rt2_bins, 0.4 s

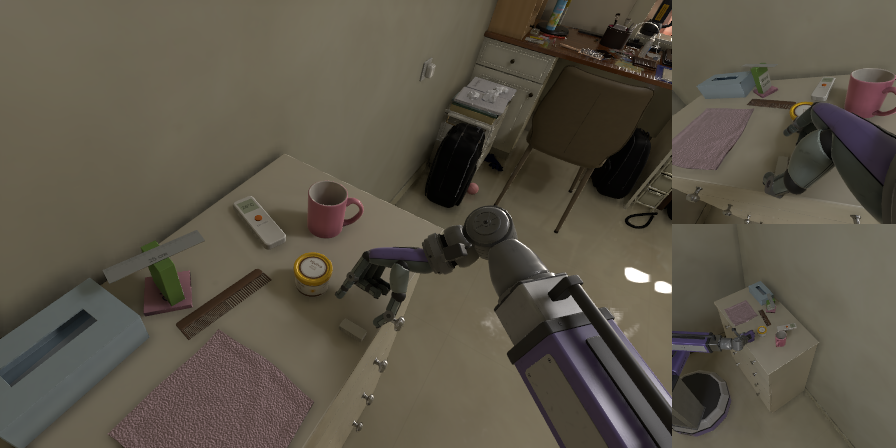R 265 -507 68, 55 46 -70, 60 -80 -4, 38, tips 15 9 122, 15 87 123, 6 37 87, -8 32 78, -19 33 71. Camera 426 -178 602, -21 -68 -70, -97 21 9

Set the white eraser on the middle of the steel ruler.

0 125 129 123 120 127 132 150 128 128 128 128 128 128 128 128 128 128 128 128 128 128 128
